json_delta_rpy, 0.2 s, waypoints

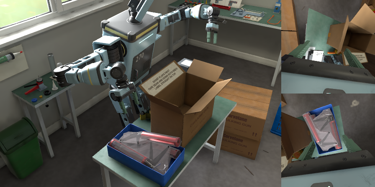R 313 -481 407, 34 -3 -94, -10 -99 0, 88. L 423 395 460, 22 -42 -88, -10 -91 41, 110. Base. Camera 1005 -1401 1293, -46 68 -57, 84 54 -3

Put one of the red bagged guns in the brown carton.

{"right": {"position": {"x": 13.3, "y": 7.1, "z": -14.9}, "rotation": {"roll": 0.3, "pitch": 0.2, "yaw": -0.3}, "grip": 0.77}, "left": {"position": {"x": -0.4, "y": -0.2, "z": 0.0}, "rotation": {"roll": -0.5, "pitch": -0.4, "yaw": -0.4}}, "base": {"forward": -0.5, "left": 0.3, "turn_left": 0.0}}
